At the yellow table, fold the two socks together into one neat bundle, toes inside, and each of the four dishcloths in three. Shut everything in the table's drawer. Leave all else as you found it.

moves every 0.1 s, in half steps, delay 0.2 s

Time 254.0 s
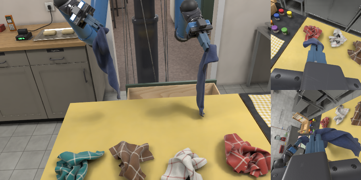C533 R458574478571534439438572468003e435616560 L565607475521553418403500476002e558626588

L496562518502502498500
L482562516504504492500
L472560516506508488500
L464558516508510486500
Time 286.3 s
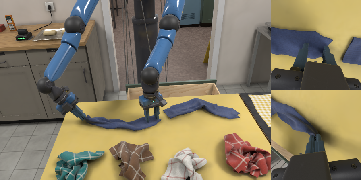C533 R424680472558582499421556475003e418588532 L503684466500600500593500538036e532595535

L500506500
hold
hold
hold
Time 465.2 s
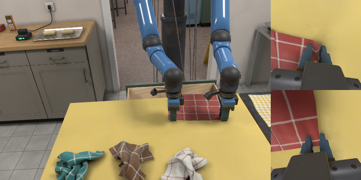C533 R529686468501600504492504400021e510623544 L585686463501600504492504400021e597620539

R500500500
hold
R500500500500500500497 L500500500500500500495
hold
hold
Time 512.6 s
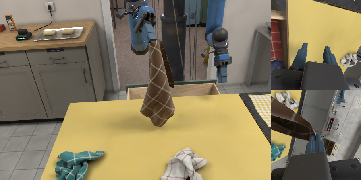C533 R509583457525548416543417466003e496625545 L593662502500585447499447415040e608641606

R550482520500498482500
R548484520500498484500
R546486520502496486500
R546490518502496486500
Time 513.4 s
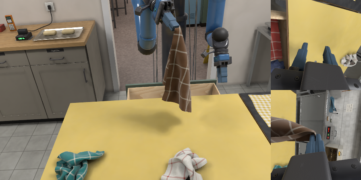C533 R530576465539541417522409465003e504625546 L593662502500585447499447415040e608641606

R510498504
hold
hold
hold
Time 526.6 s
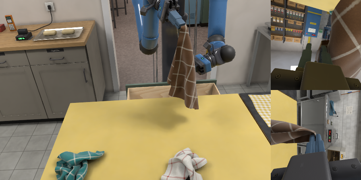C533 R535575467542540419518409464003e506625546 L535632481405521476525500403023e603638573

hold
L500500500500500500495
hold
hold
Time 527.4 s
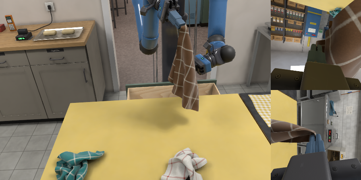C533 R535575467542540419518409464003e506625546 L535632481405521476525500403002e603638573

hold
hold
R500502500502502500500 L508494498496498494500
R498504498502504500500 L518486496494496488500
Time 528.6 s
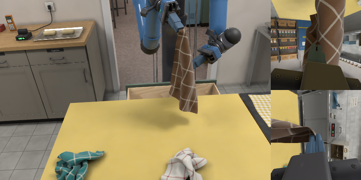C533 R533579465532545417515411458003e508625547 L548624477419544462531477408002e603637569

R496510494502510500500 L536474486488492474500
R494510492502510502500 L536474486486492474500
R494512494504510502500 L534474486486492472500
R496512494504510500500 L534474486488490472500
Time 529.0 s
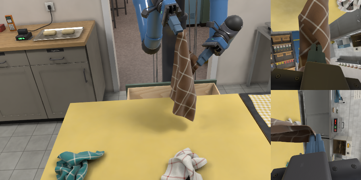C533 R532581463525547416512412455003e510625547 L557618474432555451531461413002e603635564

R496512494504510500500 L534472484488490474500
R496512494504510500500 L534472484488492474500
R496512494504510502500 L534474484488492474500
R496514494504510502500 L534474482488492474500
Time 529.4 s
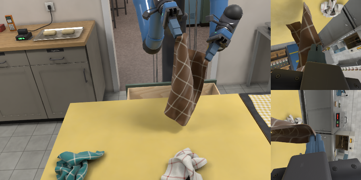C533 R531584462519550415509413451003e511625548 L564612471448562441527447420002e601633559

R496514494504510500500 L534472480486492472500
R496514494504510500500 L534472480486490472500
R498514494504510502500 L534472480488490474500
R498514494504510502500 L534470480488492474500
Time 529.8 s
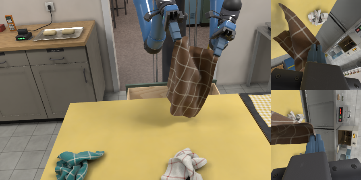C533 R531587460513552416506415448003e512625548 L571607467463565434521436426002e600631556

R496516494504510500500 L534470478486492474500
R496516494502510500500 L534472478486492474500
R498516494502508502500 L534472478488490472500
R498516494504508502500 L532472478488490474500
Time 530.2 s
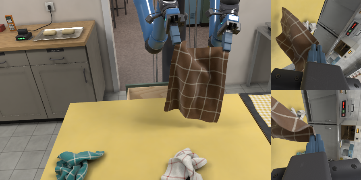C533 R530590459506555417503416445003e514625549 L579601462480564425512426434002e598629552

R496512496504508500500 L524476482490494480500
R498508496502506500500 L518484488494496486500
L510492494496498492500
hold
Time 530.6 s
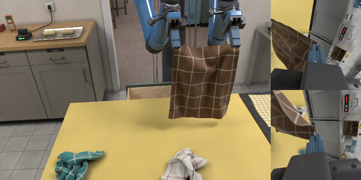C533 R529593457500557418500418443003e515625549 L585595457496559419501419441002e596627549

hold
hold
hold
hold
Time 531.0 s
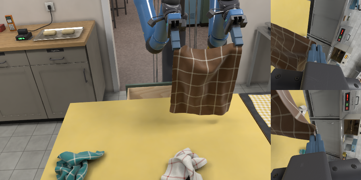C533 R529594457499557418499418443003e515625549 L587594457499558418499418442002e596627548

hold
hold
hold
hold
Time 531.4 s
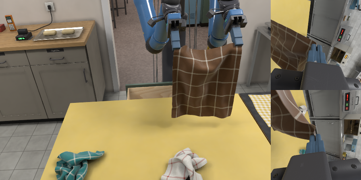C533 R529594457499557418499418443003e515625549 L587594457499558418499418442002e596627548

hold
hold
hold
hold
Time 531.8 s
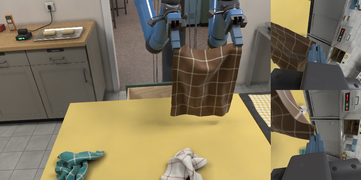C533 R529594457499557418499418443003e515625549 L587594457499558418499418442002e596627548

hold
hold
hold
hold
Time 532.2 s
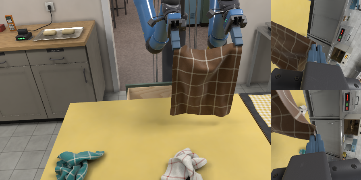C533 R529594457499557418499418443003e515625549 L587594457499558418499418442002e596627548

hold
hold
hold
hold
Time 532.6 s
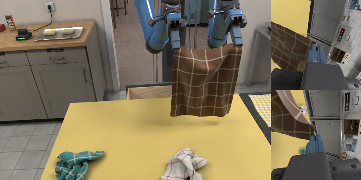C533 R529594457499557418499418443003e515625549 L587594457499558418499418442002e596627548

hold
hold
hold
hold
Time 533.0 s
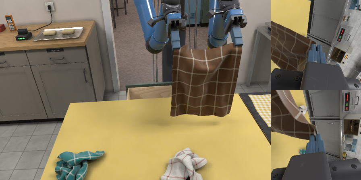C533 R529594457499557418499418443003e515625549 L587594457499558418499418442002e596627548

hold
hold
hold
hold
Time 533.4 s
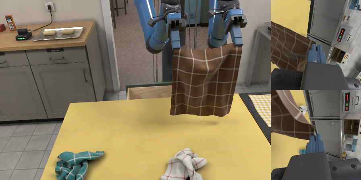C533 R529594457499557418499418443003e515625549 L587594457499558418499418442002e596627548

hold
hold
hold
R500502482502500500500 L504500482
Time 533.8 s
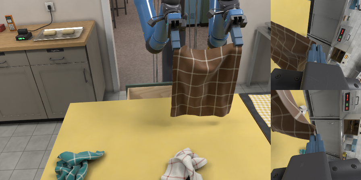C533 R529594457499557418499418443003e515625549 L587594457499558418499418442002e596627548

R498504464 L510504464502500500500
R498508450504500500500 L514510450504500500500
R500514444504500500500 L514514444504500500500
R500520454504500500500 L512518454504500500500
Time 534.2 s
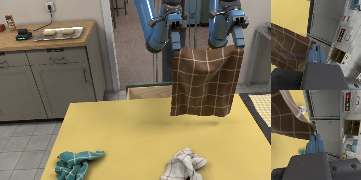C533 R529594453499558418500418442003e515624547 L588595453499558419499419442002e597625546

R498524468504500500500 L508522468504500500500
R498526486504500500500 L506526486
R500530500504500500500 L504530500504500500500
R502540512504500498500 L500540512504500500500
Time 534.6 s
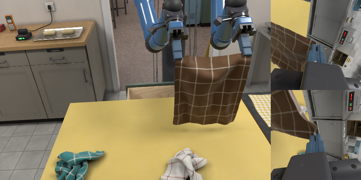C533 R529599443499561421500421439003e514621543 L590599442499561421499421439002e598622542

R502548518504500498500 L500548518504500500500
R500550522504500500500 L500550522
R500548526 L500546526502500500500
R500544536 L500546536
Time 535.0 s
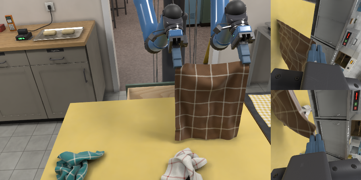C533 R529609445499564423499423436003e512626549 L590609444499564423499423436002e599627549

R500542544 L500544544
R500542552 L500540552
R500540558 L500540558
R500540562 L500540562
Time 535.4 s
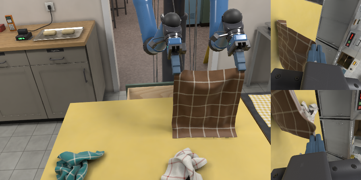C533 R529619453499564423499423436003e510632560 L591620453499564423499423436002e600634560

R500540562 L500538564
R500538562 L500538562
R500536560 L500538560
R500538560 L500538560
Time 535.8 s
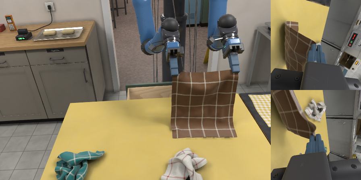C533 R529628467499564423499423436003e507638575 L591628466499564423499423436002e603639577

R500538560 L500536560
R500536560 L500534560
R500534560 L500534560
R500532558 L500534560
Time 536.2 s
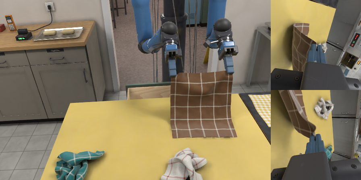C533 R529637480499564423499423436003e502641590 L591637480499564423499423436002e605641593

R500532558 L500532558
R500530556 L500530556
R500528552 L500528552
R500526550502500500500 L500526550502500500500
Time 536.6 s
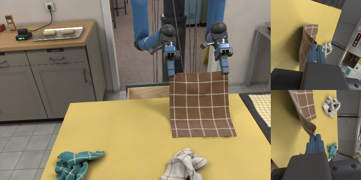C533 R529644494499564423499423436003e495641604 L591644493499564423499423436002e609640610

R500526548504500500500 L500526550504500500500
R500526546504500500500 L500526548504500500500
R500524546506500500500 L500524546504500500500
R500522544506500500500 L500522542506500500500
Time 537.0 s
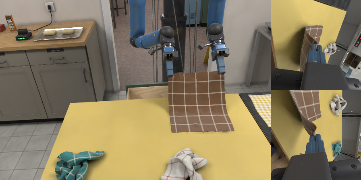C533 R530650505499565424499424435003e489640613 L591650504499566425499425434002e614638622

R500520540506500500500 L500520540508500500500
R500514532506500500500 L500514532
R500508520 L500508520504500500500
R500506510502500500500 L500504510
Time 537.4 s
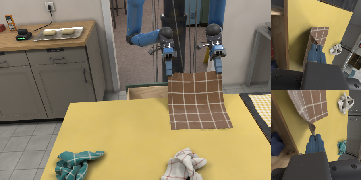C533 R530654513499568427499427432003e484638617 L591654513499568427500427432002e617635628

hold
R500500500
hold
hold
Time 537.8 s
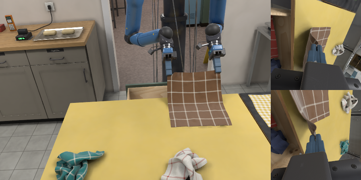C533 R530655516499569428499428431003e482638618 L591655516499570428500428430002e619634630

R498502498508500500500 L500504498506502498500
R498508496514502500500 L500508496514502498500
R498512494522504500500 L500510492522502500500
R496516492528504500500 L502514488528504500500
R496516490528502498500 L502516486530504500500
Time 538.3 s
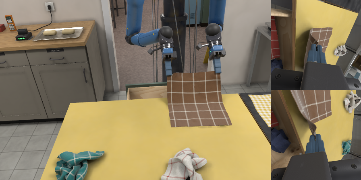C533 R529657516498574433498433426003e487639615 L591657515499574433498433426002e615637625

R498518490528502498500 L500516486530502500500
R498518488530502500500 L500514486530500500500
R498518488530500500500 L500516484530500498500
R498518484530500500500 L500516480530500498500
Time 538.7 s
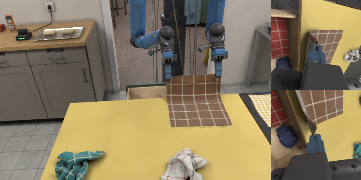C533 R529660514498586449496449414003e493641608 L592660512498586449497449414002e610640614

R498518482528500500500 L500516478528500500500
R500514486522500500500 L500514482522500500500
R500510490514500498500 L500510488516500500500
R500504496508500498500
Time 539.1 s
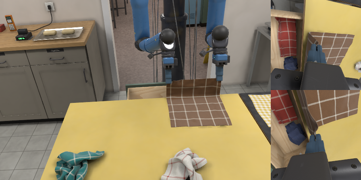C533 R528664510499595469496469405003e500641595 L592663508499595469496469405002e606641597

hold
hold
hold
hold
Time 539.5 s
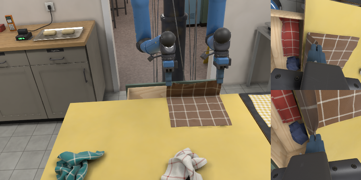C533 R528666509500597476496476403003e501641591 L591665506499597476496476403002e605641592

hold
hold
R500504494502500500500 L500504494504500500500
R500510488506500500500 L500510488508500500500
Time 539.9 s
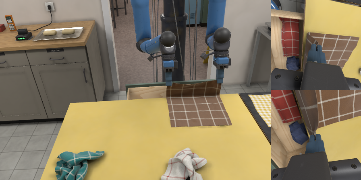C533 R528666509500597476496476403003e501641591 L591665506499597476496476403002e605641592

R500516480510500500500 L500516480510500498500
R498520476512500500500 L498522474512500498500
R498522474514500500500 L498522474514500500500
R500522476514500500500 L500522474514500500500
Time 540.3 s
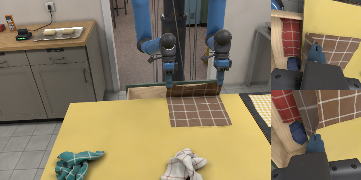C533 R528668506500598481496481402003e503640585 L591668503500598482496482402002e604641585

R500520478512500500500 L500522474512500500500
R498520476512500500500 L498520476512500500500
R500520476512500500500 L498520476512500500500
R500520476512500500500 L500522474512500500500
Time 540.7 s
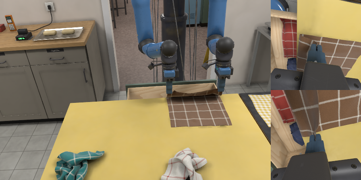C533 R528673500500600492496492400003e505639577 L591673497500600492496492400002e603639576

R498520476512500500500 L500522474512500500500
R498520476512500498500 L500522474512500500500
R500520476512500498500 L498522476512500500500
R500520476512500500500 L498520476512500500500
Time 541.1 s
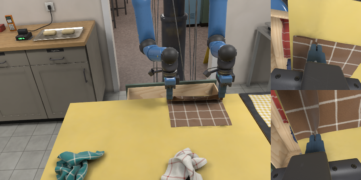C533 R527678495500600502496502400003e507636568 L591678491500600502496502400002e602636567

R500516482508500500500 L500516480510500500500
R500510488506500500500 L500512488506500500500
R500504494 L500506496
hold
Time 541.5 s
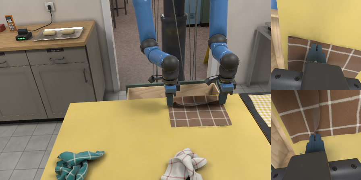C533 R527682490501600510496510401003e508633561 L591682487500599510496510401002e601633559

hold
L500498500
hold
hold
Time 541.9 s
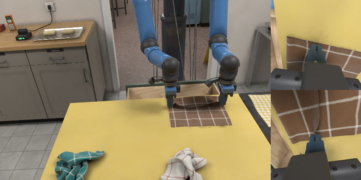C533 R527682490500599510496510401003e508633561 L591683486500599510496510401002e601633559

hold
R500500502500500500505 L500498502500500500510
L500498500500500500506
R500500500 L500500500
